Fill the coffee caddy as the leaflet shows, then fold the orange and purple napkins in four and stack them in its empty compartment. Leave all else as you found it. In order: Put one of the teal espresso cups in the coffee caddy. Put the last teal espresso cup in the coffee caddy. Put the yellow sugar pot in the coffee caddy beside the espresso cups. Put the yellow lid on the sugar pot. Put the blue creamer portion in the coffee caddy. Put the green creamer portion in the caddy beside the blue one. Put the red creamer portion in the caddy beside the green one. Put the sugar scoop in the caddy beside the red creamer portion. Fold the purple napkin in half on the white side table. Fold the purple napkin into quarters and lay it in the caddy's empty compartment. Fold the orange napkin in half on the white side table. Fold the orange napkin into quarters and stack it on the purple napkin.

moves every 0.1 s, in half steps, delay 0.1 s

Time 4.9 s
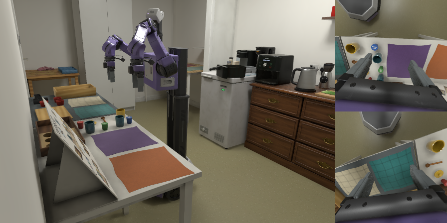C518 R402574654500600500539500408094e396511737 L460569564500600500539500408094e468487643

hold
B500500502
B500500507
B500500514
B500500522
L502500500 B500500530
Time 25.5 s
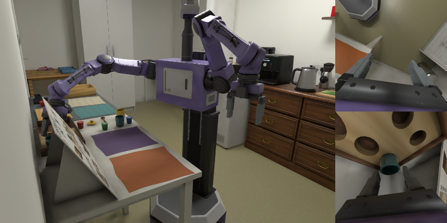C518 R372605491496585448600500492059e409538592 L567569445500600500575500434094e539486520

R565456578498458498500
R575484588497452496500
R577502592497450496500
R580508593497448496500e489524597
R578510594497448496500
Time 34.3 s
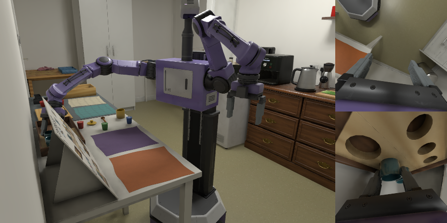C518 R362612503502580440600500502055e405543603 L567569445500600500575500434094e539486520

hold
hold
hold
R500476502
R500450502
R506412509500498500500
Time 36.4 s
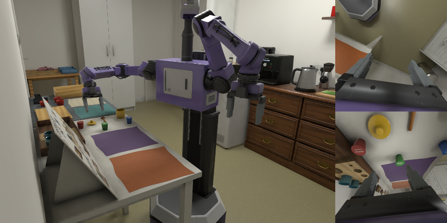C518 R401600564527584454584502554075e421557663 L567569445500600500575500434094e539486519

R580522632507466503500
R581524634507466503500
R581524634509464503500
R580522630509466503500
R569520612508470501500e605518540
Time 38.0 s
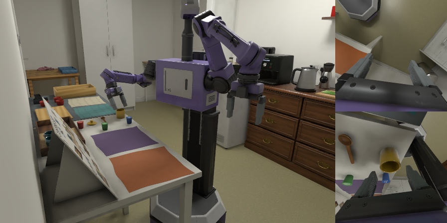C518 R426609604539588471559500581075e459576682 L567569445500600500575500434094e539487520

R500540502
R500534500
R500522500
hold
hold
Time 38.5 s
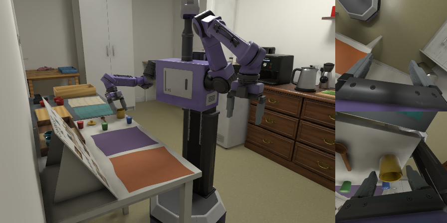C518 R426615604539588471559500581075e461579682 L567569445500600500575500434094e539487520

R500500500500500500460
R500500500500500500460
R500500500502500500460
R500500500502500500490
R500500500500500500490
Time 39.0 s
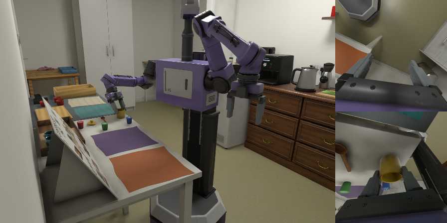C518 R426615604539588472559500581054e461580682 L567569445500600500575500434094e539487520

R500500500500500500490
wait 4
R497478496
R490458488500504500500e478486500
R466450457498514498500e443486488
R438458424493526497500
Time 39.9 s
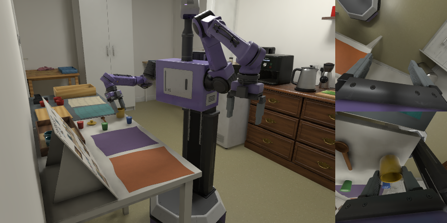C518 R426613604539588472560500580054e459578682 L567569445500600500575500434094e539487520

R414468395491536497500
R402476383491542497500
R399478380491544497500
R399480378491544497500e399456447
R397480378492544499500e402440442
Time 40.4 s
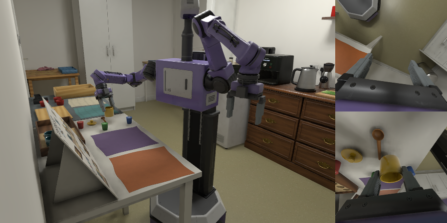C518 R410606585534585460576501565054e439574675 L566569445500600500575500434094e539487520

R397480378492544499500e408424439
R395482381492544499500 L500500500
R395480381490544500500
R393480381490544500500
R393480381490544500500
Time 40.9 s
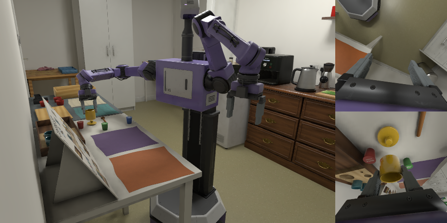C518 R390603561522582448592501540054e420557662 L566569445500600500575500434094e539487520

R393482381492544499500
R393480381492544499500
R393480381491544497500
R396484383491544497500
R408502393492540499500
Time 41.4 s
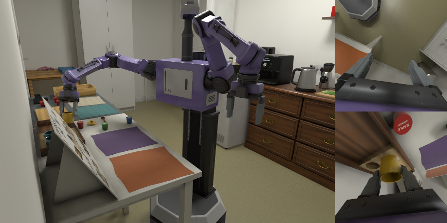C518 R369599537506579439599501511054e409535639 L567569445500600500575500434094e539487520

R423524408492534499500
R446544438494524501500
R469552465
R485542486
hold
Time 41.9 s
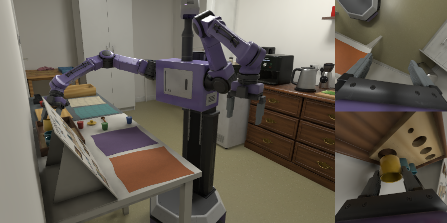C518 R354603520494577436600500490054e406535619 L567569445500600500575500434094e539487520

hold
hold
hold
hold
R500504502
R500508500
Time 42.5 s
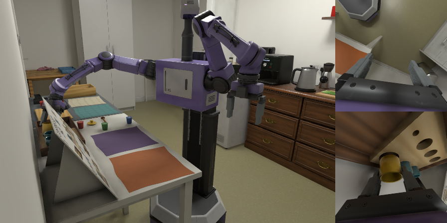C518 R353606520493576436599500489054e405536618 L567569445500600500575500434094e539487520

R500512500
R500512500502500500500
R502514502508500499500
R502514500516500497500
R500512498520500498500
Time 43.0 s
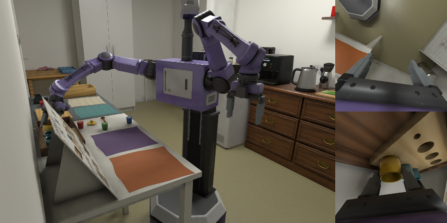C518 R354609520494578438599500489054e405537617 L567569445500600500575500434094e539487520

R499510496522500498500
R499510496522500498500
R499510494520500498500
R499510496514500500500
R499512496
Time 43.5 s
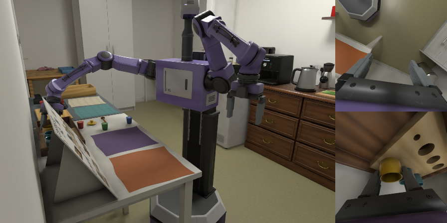C518 R353611519495586450599500490054e406535608 L567569445500600500575500434094e539487520

R500512500504500499500
R500512500502500500510
R500508500500500500509
R502506500500500500500
hold
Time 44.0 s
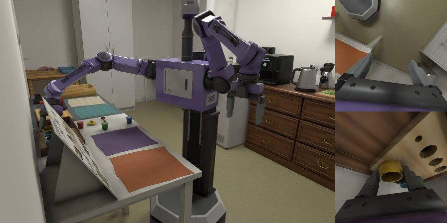C518 R353614518495588452599500489063e406536605 L567569445500600500575500434094e539487520

hold
hold
R500478500
R500454502e502482514
R506416509502502500500e505462526
R514396522504504499477
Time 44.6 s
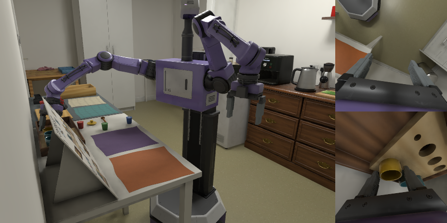C518 R353611518495588452599500489063e406535606 L566569445500600500575500434094e539487520

R534408553508508499500
R552442584514512498500
R568486608517514495500
R574518619519516495500
R577538622519516495500
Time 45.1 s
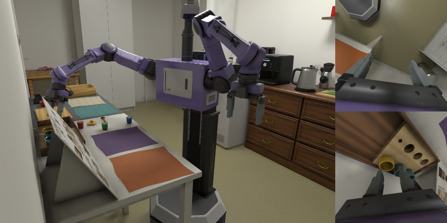C518 R360596530493590458599500484040e409522619 L567569445500600500575500434094e539486519

R579544622519516495500e529478592
R579546622519516495500
R581546622519516493500
R581546622519516493500
R578544618519516495500
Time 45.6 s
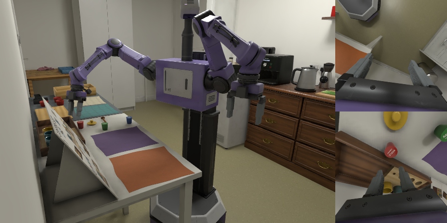C518 R376604554492595470596500472040e416517638 L567569445500600500575500434094e539486520

R567538600517514495500e547442514
R551530578515510495500e545430480
R529518550e531442470
R515510526506504499500e518468478
Re506488491
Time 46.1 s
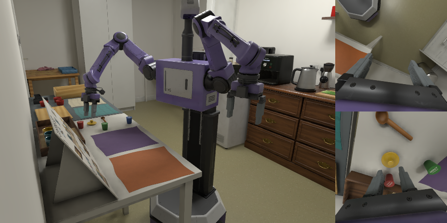C518 R388611572493598481593500464040e424507641 L567569445500600500575500434094e539487520

hold
hold
hold
R500514500
R500530500
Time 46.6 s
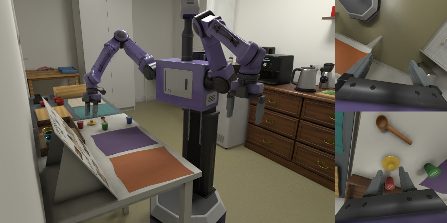C518 R389612574493598482593500463040e425505640 L567569445500600500575500434094e539487520

R500542500
R500542500
R500530500
hold
hold
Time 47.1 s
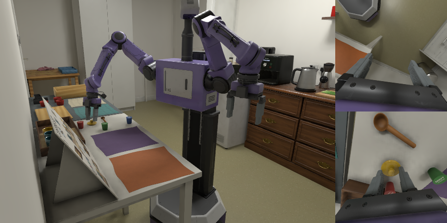C518 R389619574493598482593500464040e422507637 L566569445500600500575500434094e539487520

R500502500500500500494
hold
R500500500500500500494
hold
R500498502500500500494
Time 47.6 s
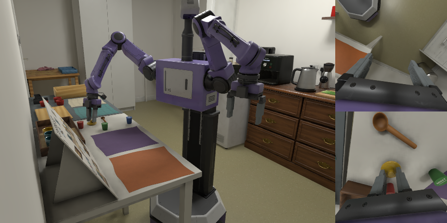C518 R389620574493598482593500463028e422507637 L567569445500600500575500434094e539487520

hold
R500500500500500500494
hold
R500500500500500500494
hold
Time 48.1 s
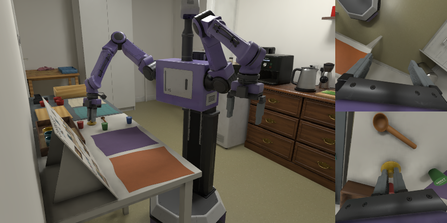C518 R389619574493598482593500463017e422507637 L567569445500600500575500434094e539487520

R500500500500500500494
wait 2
R500482500
R497460496
R489430482500502500500
R477412461500506500500e515484503
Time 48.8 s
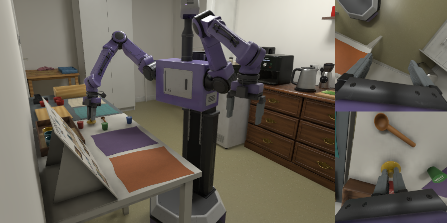C518 R388616574493598482593500463016e423506638 L566569445500600500575500434094e539487520

R460422434500510500500
R443446411500512500500
R433470396500514500500
R427484387498514500500
R427492385498516500500
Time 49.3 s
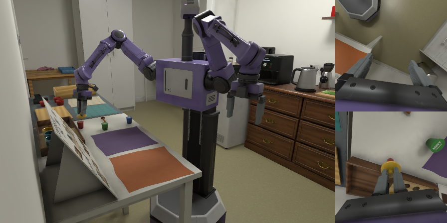C518 R379604559492598483590500457016e422505630 L567569445500600500575500434094e539486520

R426494383498516500500
R426494383498516500500
R426494383498516500500e478556386
R426496383498516502500e482566387
R429498387498516502500
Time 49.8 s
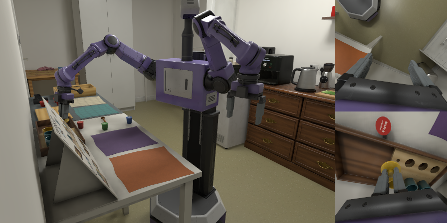C518 R363602536490598484585500447016e416512607 L567569445500600500575500434094e539487520

R443504409498512502500
R459508432498510502500
R477508461
hold
R495502495498500500500
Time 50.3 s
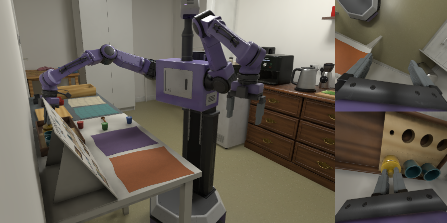C518 R354603520489598485580500441016e414525589 L567569445500600500575500434094e539486520

hold
hold
hold
hold
R498504500
R498510500
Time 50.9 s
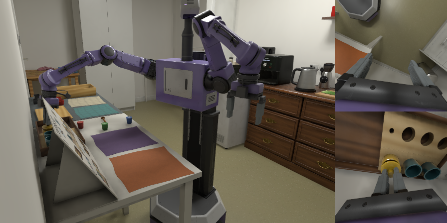C518 R354603520489598484581500441016e414526588 L567569445500600500575500434094e539486520

R498512500
R500514500
R500514500
R502512500500500500510
R500506500500500500509
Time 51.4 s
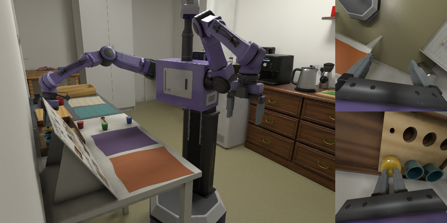C518 R353606520489598484581500441020e414527588 L567569445500600500575500434094e539486520

R500502500
hold
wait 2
R509486504500494500500
R518474511500486500500
R534472522498472500500
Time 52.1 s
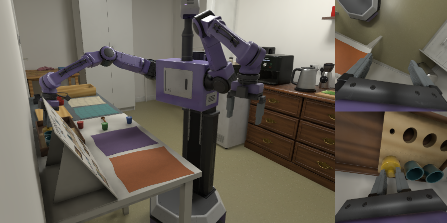C518 R354606520489598484581500442025e414527588 L567569445500600500575500434094e539486520

R548484532498460498500
R557494536498452498500
R562500538500450498531
R564502539500448498500
R564502539499448496500
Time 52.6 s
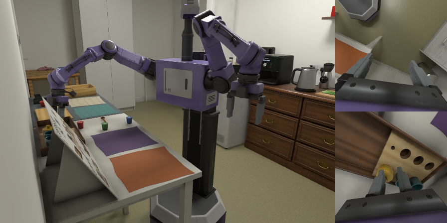C518 R364603526494598480595499467048e413519599 L567569445500600500575500434094e539486520

R564502539497448496500
R564500539497448496500e492498568
R564502541498448498500e494502568
R564502541500448498500e496506566
R564502541500448498500
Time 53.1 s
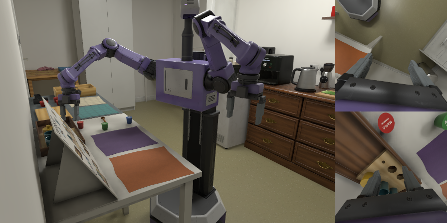C518 R377603534503598478600498504056e412517613 L567569445500600500575500434094e539486520

R564502539499448496500
R564502539497448496500
R564502541497448496500
R562502542498448498500
R562502542500448498500
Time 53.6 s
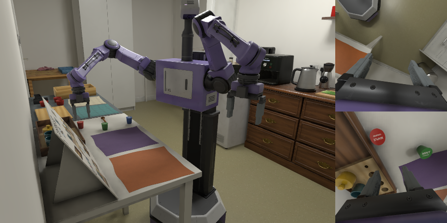C518 R390604543512597480592497540056e412519625 L567569445500600500575500434094e539487520

R562502542500448498500
R562502542500448498500
R563502544498448498500
R563502544497450496500e502524546
R563502544497450496500e502528544
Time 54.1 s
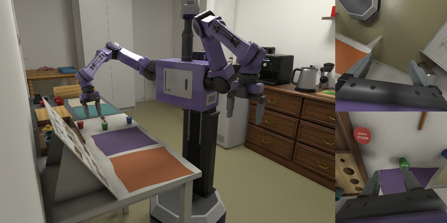C518 R403604551520597484571497570056e412522635 L567569445500600500575500434094e539487520

R563502544500448498500e501528540
R563502544500448498500
R562500542500448498500
R562500542498448498500
R563502544498448498500
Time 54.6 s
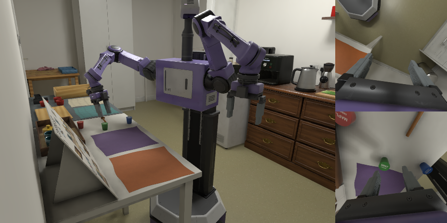C518 R415605560525596492542497591056e413527644 L567569445500600500575500434094e539486520

R561502544500448498500
R561502544499448496500e505532526
R561502544499448496500e503546530
R561502544499448496500e501558530
R561502544498448498500e503560530
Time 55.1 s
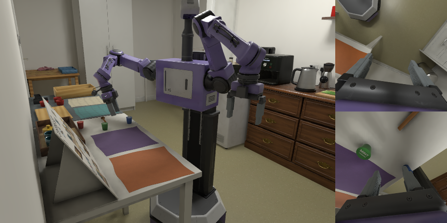C518 R428605569528596500506498600056e414534650 L567569445500600500575500434094e539487520

R559502544498448498500e505552526
R559502544498448498500
R556506543500450498500
R547518536500458498500
R535528526500470498500
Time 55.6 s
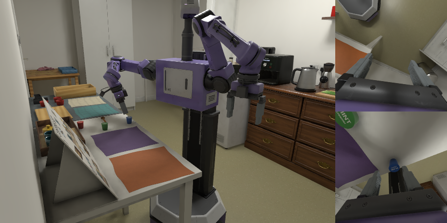C518 R440606577527596509470500595056e415544655 L567569445500600500575500434094e539486519

R521526517500482498500
hold
hold
hold
hold
R500514500
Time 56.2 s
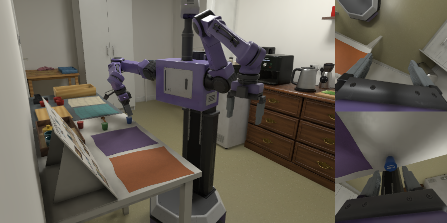C518 R443609580527596512460500592056e415546656 L567569445500600500575500434094e539486519

R500530502
R500542502
R500542502
R500530500
hold
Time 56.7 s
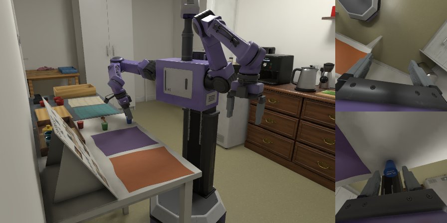C518 R443616580527595512460500592056e415546655 L567569445500600500575500434094e539486519

hold
R502502500500500500497
hold
R500500500500500500497
hold
